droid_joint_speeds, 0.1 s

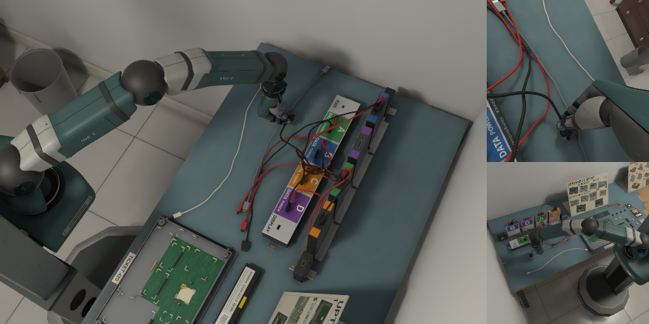R joints 32 69 54 57 -145, 603 -378 52, 22 -55 -81, -32 74 -59, 0, tips 16 43 126, 16 57 127, 7 45 63. Torso joints 686. Base. Camera -116 -764 1431, 35 28 -89, 49 -87 -7

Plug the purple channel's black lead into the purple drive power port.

[0.09, 0.00, 0.13, -0.14, -0.09, 1.00, 0.000, 0.000, 0.000, 0.000, 0.000, 0.000, 0.000, 0.000, 0.000, 0.000, 0.000, 0.000, 0.00]
